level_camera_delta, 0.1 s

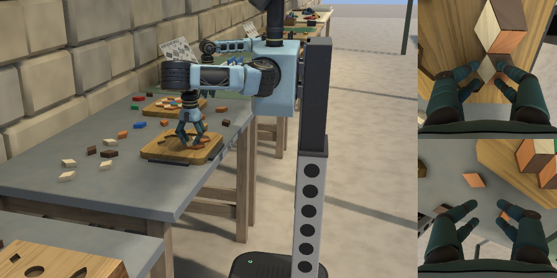R -11 558 2101, 0 100 0, -24 0 97, 31, tips 19 -24 131, 19 23 131, -19 24 131, -19 -24 131. L -78 619 1640, 0 100 0, 96 0 -29, 27, tips 18 22 131, 19 -21 131, -19 -21 131, -19 21 131. Base. Camera 672, 0 35 94, 100 1 0

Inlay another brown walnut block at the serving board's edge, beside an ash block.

R500500500t500500500i500500500m500500500r500500500 L499480498500498500505t500502500i500497500m500497500r500503500 B500500500
